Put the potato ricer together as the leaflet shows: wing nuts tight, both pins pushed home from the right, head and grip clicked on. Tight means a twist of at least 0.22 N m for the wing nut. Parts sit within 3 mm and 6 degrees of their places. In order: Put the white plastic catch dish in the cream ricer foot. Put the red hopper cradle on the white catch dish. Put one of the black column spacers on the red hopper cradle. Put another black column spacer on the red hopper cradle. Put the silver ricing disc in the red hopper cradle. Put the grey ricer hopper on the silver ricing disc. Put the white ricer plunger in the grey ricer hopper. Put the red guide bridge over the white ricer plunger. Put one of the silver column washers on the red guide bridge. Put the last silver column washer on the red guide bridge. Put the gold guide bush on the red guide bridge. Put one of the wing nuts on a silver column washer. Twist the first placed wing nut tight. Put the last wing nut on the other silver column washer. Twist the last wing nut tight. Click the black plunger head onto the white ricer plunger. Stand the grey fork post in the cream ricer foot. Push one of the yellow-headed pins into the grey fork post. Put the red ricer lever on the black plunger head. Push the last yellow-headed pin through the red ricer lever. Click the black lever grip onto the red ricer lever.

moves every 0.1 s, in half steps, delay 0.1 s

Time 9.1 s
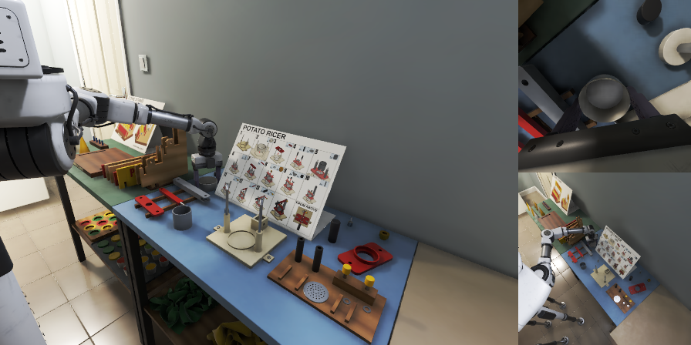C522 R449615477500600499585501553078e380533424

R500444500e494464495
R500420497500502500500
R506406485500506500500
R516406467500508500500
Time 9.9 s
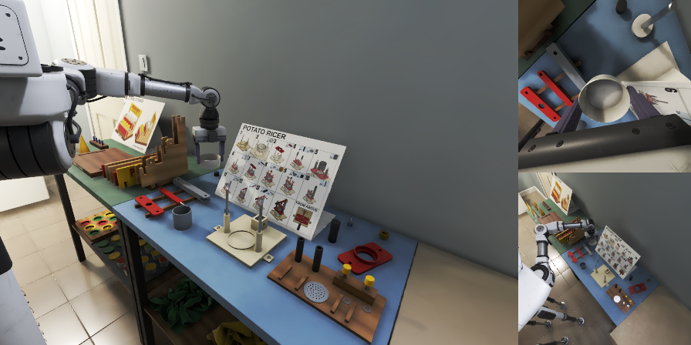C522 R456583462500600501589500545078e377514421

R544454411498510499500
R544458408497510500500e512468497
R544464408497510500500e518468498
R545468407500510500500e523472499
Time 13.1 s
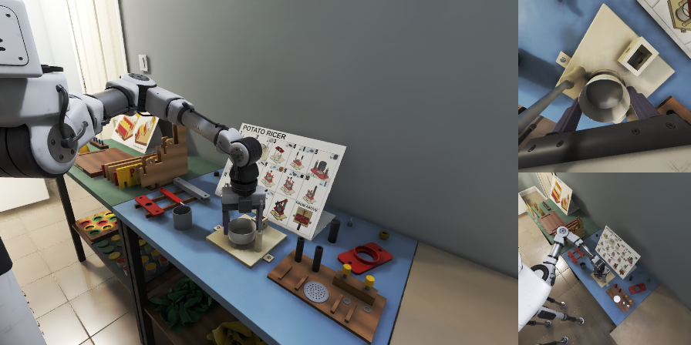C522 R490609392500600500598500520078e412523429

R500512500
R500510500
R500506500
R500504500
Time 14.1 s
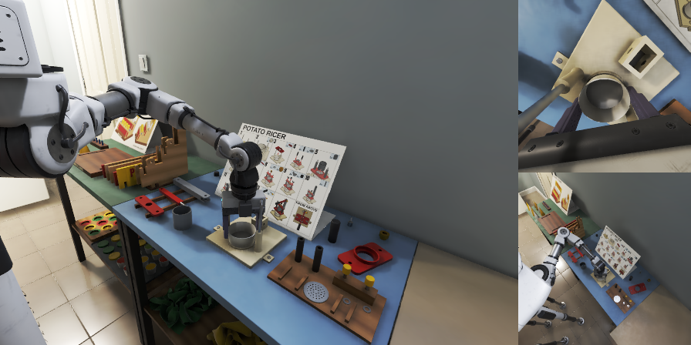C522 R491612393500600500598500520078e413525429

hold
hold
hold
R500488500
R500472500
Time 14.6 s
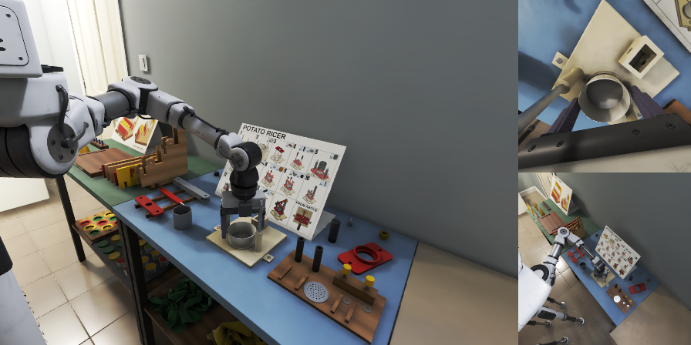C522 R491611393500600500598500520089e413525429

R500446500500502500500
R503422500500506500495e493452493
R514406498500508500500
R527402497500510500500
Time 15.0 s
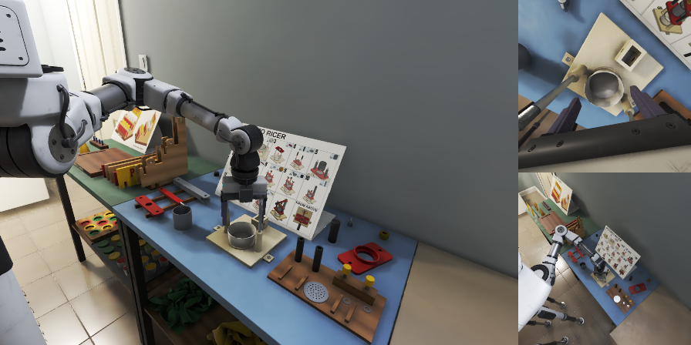C522 R492596393500600500599500517087e411516428

R542404496500512500500
R556412494500512500500e545462488
R573428491500512500500e567470486
R589444490500514500500e581480484
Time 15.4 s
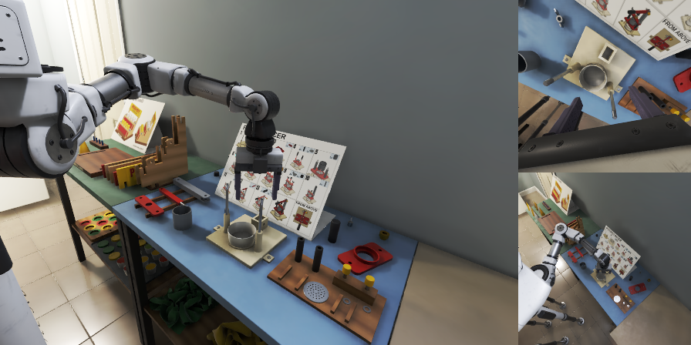C522 R501579392500600500600500509084e416510427

R599466490500514500500e593492481
R604484489500514500500
R605500487500514500500
R605514487501514498500
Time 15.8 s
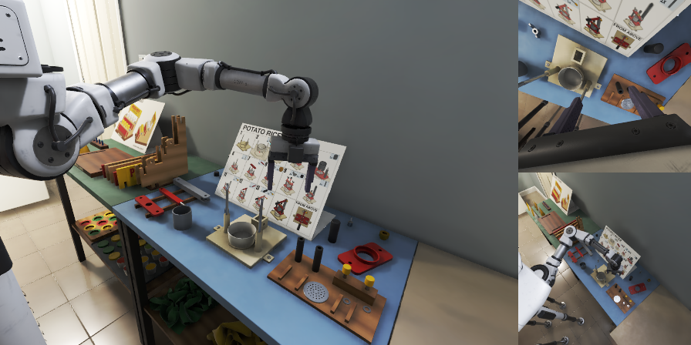C522 R522572389499600500600501499084e435508423

R604528489501512498500e595526465
R603538490501512498500e587528462
R599546490501512498500e585536458
R596550490501514498500e584538452
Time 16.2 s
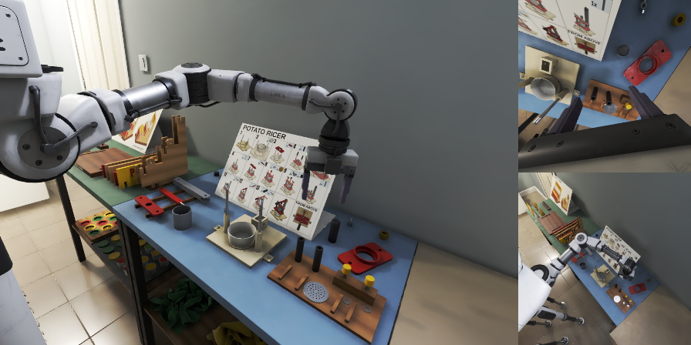C522 R544578387499600500599501489084e456514415

R592558492501514498500
R589564493501512498500
R585570492501512498500
R579574493501512498500
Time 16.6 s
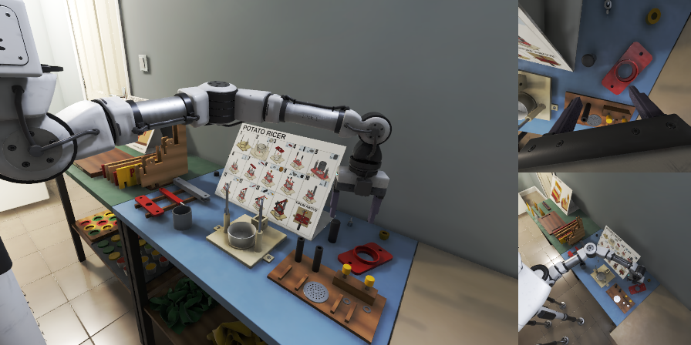C522 R565592384499600500598501479084e477526401

R568576495501512498500
R552574496501510498500e546546440
R530560499501508498500e525532462
R512540501e509518484
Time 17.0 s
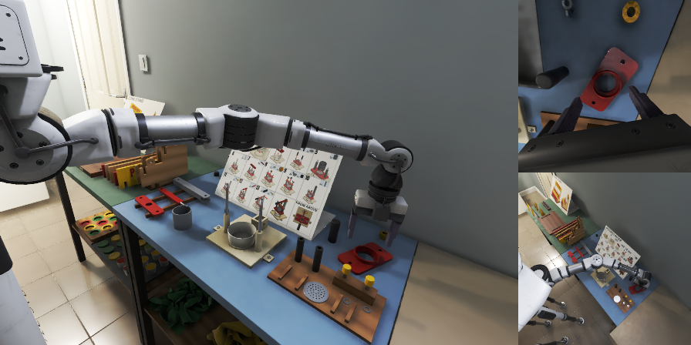C522 R576606383499600500596501472084e487536388

R503520502501502498500
hold
hold
hold
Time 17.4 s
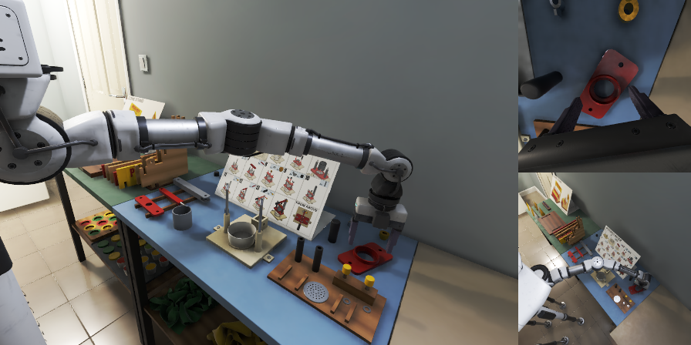C522 R576609383500600500596500471084e487537388

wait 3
R499508502
R497516500
R498526499
R498530499
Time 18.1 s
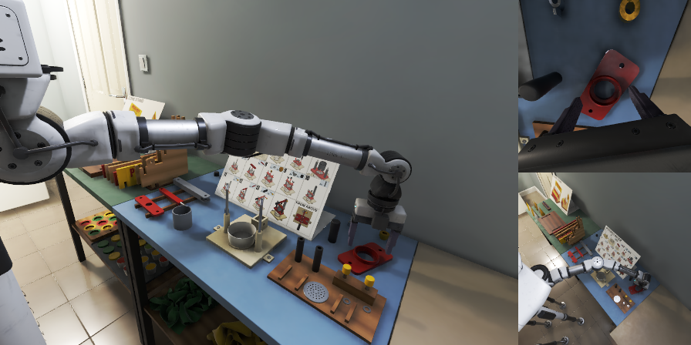C522 R576611384500600501596500471084e487538388

R498528499
R500520500
R502510501
R500504500
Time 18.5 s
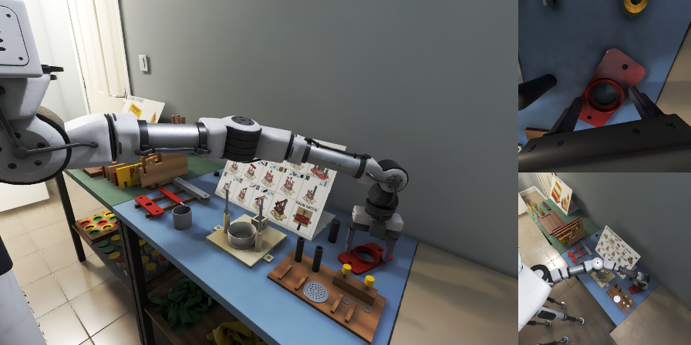C522 R576616383500600500596500471084e487541387

hold
R500500500500500500460
R500500500500500500460
R500500500500500500460
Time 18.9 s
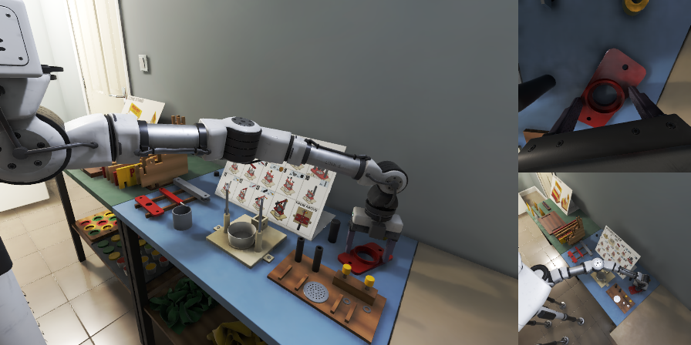C522 R576616384500600501596500471084e487541387

R500500500500500500460
R500500500500500500460
R500500500500500500490
R500500500500500500490
R500500500500500500490
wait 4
R500488500
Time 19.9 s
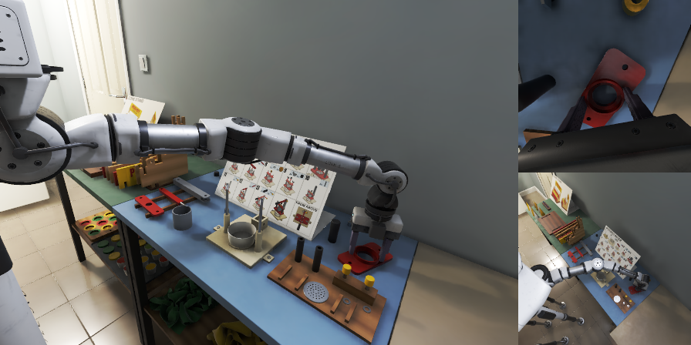C522 R576616383500600501596500471066e487541387

R500474500500502500500
R496458502500512500500
R489448502500524500500
R478444504500532500500e477460535
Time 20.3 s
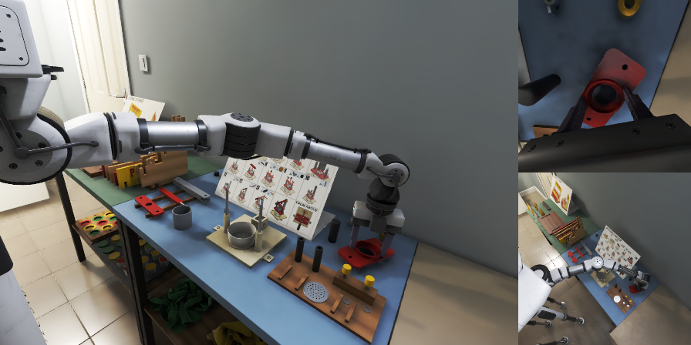C522 R575609384500600501593500462066e485537390

R466444503500536500500
R456448506500538500500
R452452505499538502500
R449456505499538502500
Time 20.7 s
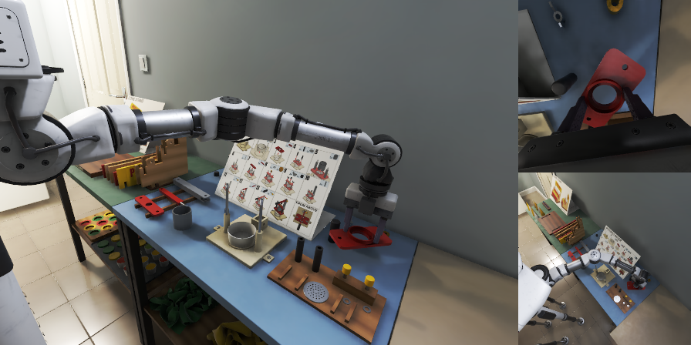C522 R566598385500600501579500439066e478530400

R447458506499536502500
R444460506500536500500e452468542
R441462507500536500500e452468539
R441462507499538502500e451476537
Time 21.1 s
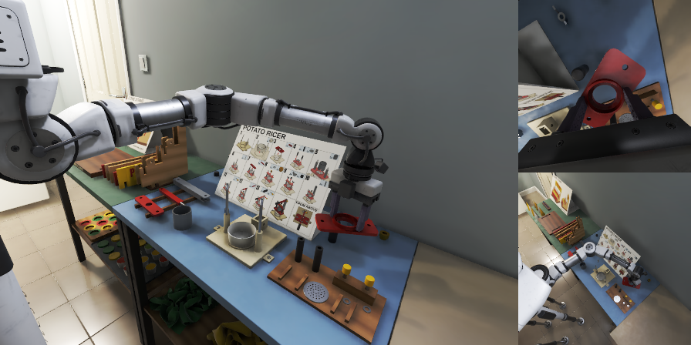C522 R556591386501600501562500422066e470525407

R439464506499538502500e451478534
R438464507500536500500e447476533
R433464508500536500500e445478532
R428462507499536502500e438478532
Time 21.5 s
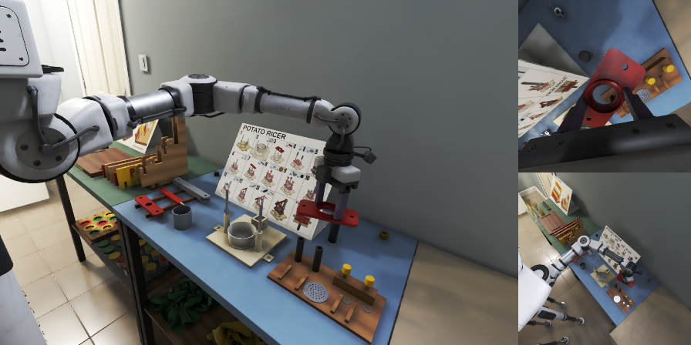C522 R541582387501600500536500407066e456519416

R424462509499536502500e433480531
R416460511500532500500e427478529
R409460511500524500500e416476528
R401462510499514502500e411476524
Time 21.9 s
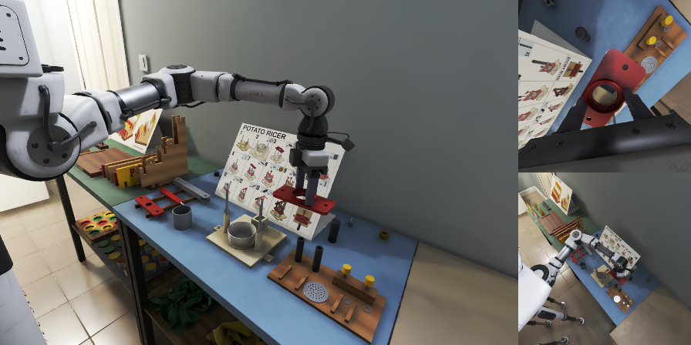C522 R524574389501600500513500401066e440514423

R399462511499504502500e406480521
R397466512e402482516
R397474512e401486510
R404490510e407496507
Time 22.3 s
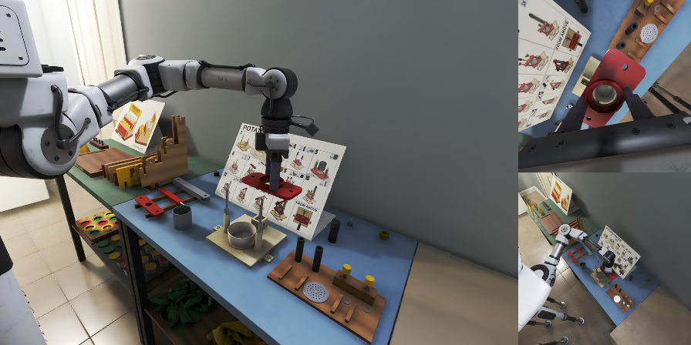C522 R502568392501600500511500401066e419510426

R417506509e419504503
R449520505
R479524502
R497516500
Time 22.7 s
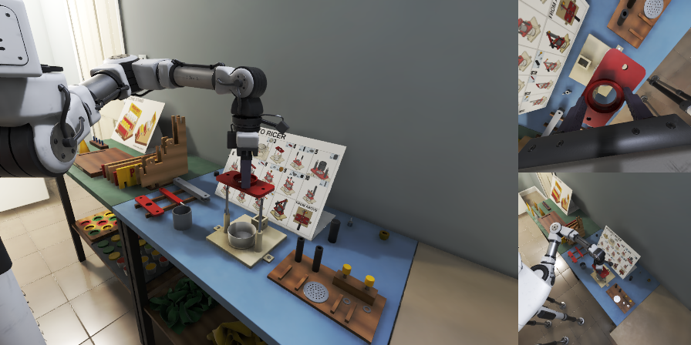C522 R491570393500600500511500401066e407511427

hold
hold
hold
R500500500
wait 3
R500504500
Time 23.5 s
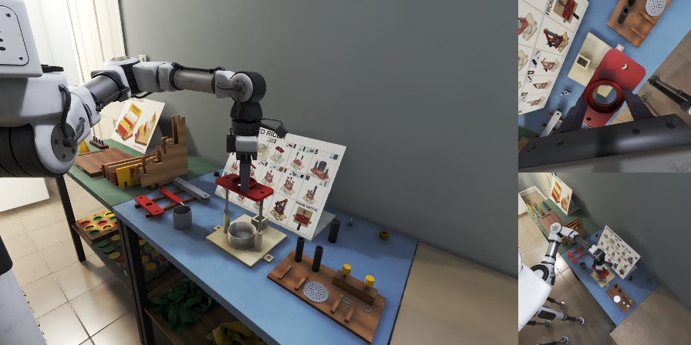C522 R491572393500600500512500401066e407512427

R500510500
R500514500
R500512500
R500512500
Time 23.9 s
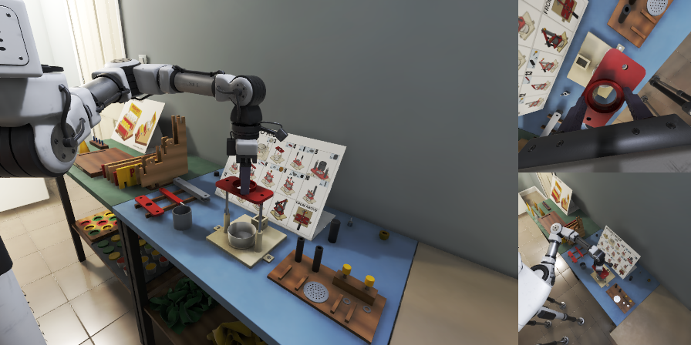C522 R491574393500600500512500401066e407514428

R500514500
R500524500
R500534500
R498540499e500514503
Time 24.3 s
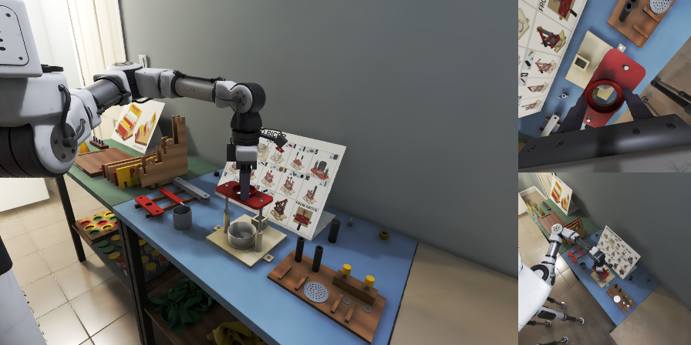C522 R491580393500600500512500401066e408517428

R500540500
R500540500
R500540500
R500540500
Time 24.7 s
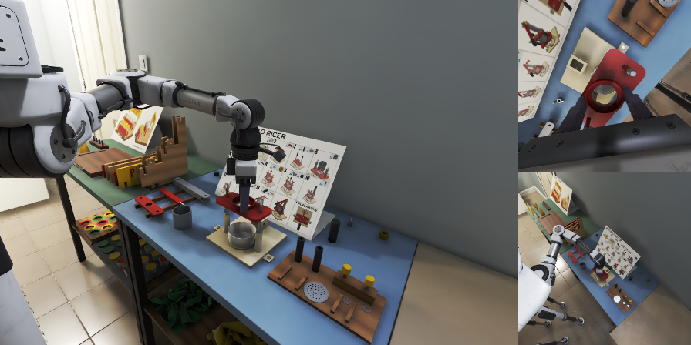C522 R491588393500600500512500401066e408521429

R498540499
R500538500
R500532500e504512501
R500522500e502506501
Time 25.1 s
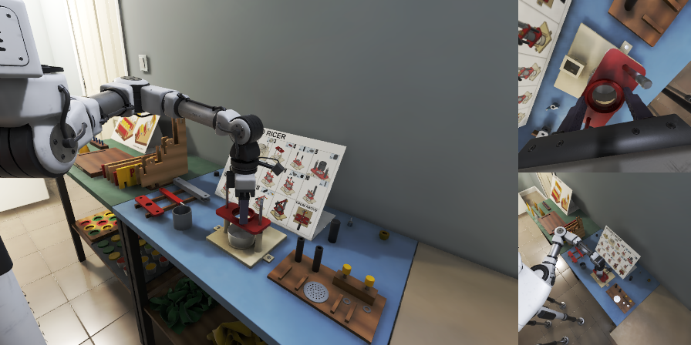C522 R491596393500600499512499401066e409525429

R500512500e499506502
R500506500e503502500
hold
hold
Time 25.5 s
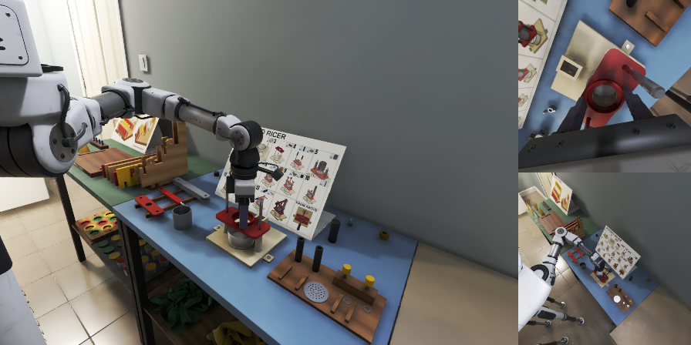C522 R491599393500600500512500401066e409525429

hold
R500500500500500500510
hold
hold
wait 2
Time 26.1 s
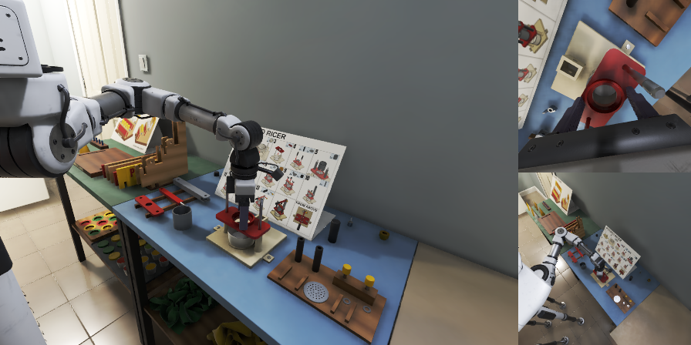C522 R491599393500600500512500401076e409526429

hold
R500486500
R500470500
R498442499
R500420500500498500460e492456494
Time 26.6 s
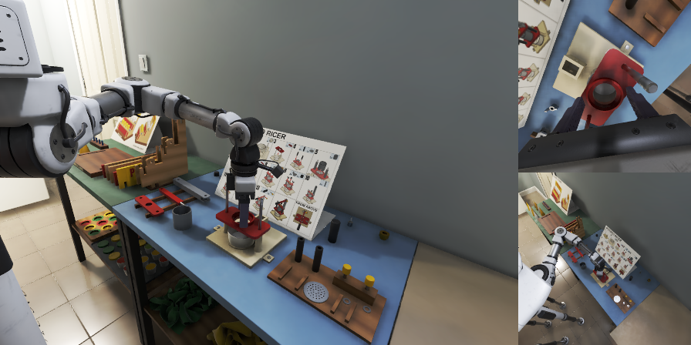C522 R491594393500600500512500401076e408523429

R504402498500478500500e497442490
R511396495500456500500e507440487
R528402488500442500500e525438486
R546416481499438502500
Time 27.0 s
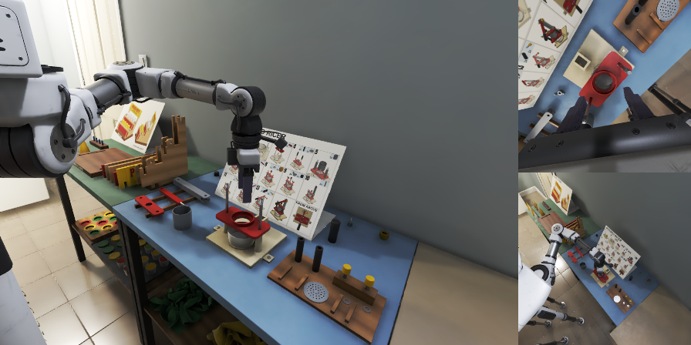C522 R492576392501600500527500404060e408513428

R564442472499436502500
R575470468500434500500e584482486
R579502466500434500500e590510491
R579528466500434500500
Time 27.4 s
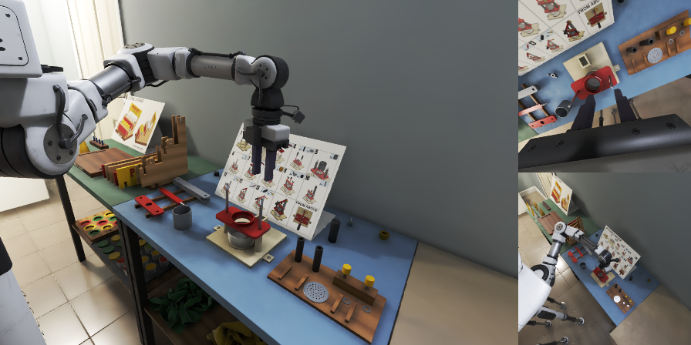C522 R506563386500600500572500431036e426506424

R573550467500434500500
R568564470501434498500
R558578475501434498500
R550588479500436500500e558528485
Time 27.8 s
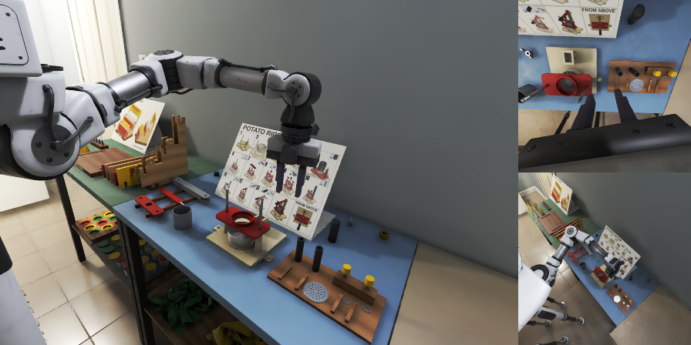C522 R521574379500600500596500472036e443509420

R538592485500440500500e545530488
R524586490501448498500e533530492
R512566494500462497500
R504542498500476497500
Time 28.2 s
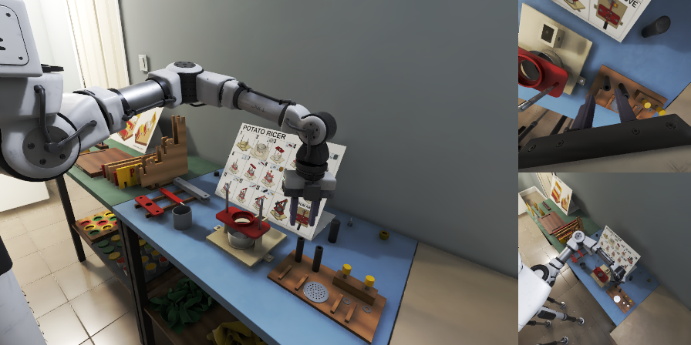C522 R528593376499600500599501512036e451516418

R500520500500488500500
hold
hold
hold
